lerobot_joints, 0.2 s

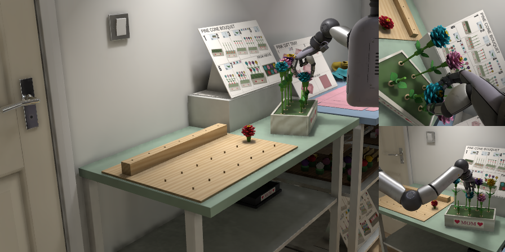R joints 137 124 73 90 -107 -75 -28, 286 -619 968, -3 -15 -99, 99 -17 0, 42, tips 12 11 105, 20 66 105, 5 65 105, -8 36 47. Torso joints 779. Base. Camera 123 1290 1311, 30 -91 -27, -95 -30 -5
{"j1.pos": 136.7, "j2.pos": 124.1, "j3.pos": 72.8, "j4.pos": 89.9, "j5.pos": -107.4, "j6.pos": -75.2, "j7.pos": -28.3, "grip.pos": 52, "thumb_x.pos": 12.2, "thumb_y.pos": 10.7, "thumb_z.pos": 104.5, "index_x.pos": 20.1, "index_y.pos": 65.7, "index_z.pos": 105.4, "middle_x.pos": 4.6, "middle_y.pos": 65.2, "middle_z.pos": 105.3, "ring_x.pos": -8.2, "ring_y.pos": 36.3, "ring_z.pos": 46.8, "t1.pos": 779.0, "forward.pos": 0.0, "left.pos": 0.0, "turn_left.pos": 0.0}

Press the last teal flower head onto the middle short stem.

{"j1.pos": 136.6, "j2.pos": 124.4, "j3.pos": 72.4, "j4.pos": 89.9, "j5.pos": -107.4, "j6.pos": -74.7, "j7.pos": -28.5, "grip.pos": 34, "thumb_x.pos": 14.2, "thumb_y.pos": 41.7, "thumb_z.pos": 96.5, "index_x.pos": 18.3, "index_y.pos": 48.2, "index_z.pos": 101.5, "middle_x.pos": 4.6, "middle_y.pos": 50.3, "middle_z.pos": 101.2, "ring_x.pos": -8.2, "ring_y.pos": 35.5, "ring_z.pos": 47.5, "t1.pos": 779.0, "forward.pos": 0.0, "left.pos": 0.0, "turn_left.pos": 0.0}
